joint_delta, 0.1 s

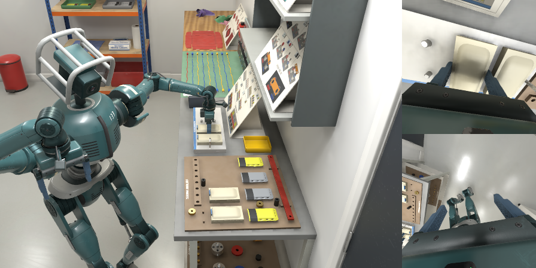R joints 150 58 -111 100 -53 115 -118, 349 -306 402, 0 1 -100, -30 -95 -1, 110. L joints 105 121 -109 101 -99 86 19, 190 618 44, 0 0 -100, 61 -79 0, 72. Torso joints 394. Base. Camera 1092 -704 1094, -48 67 -56, 81 59 1

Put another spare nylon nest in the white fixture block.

L500500498500500498500514 B500500500
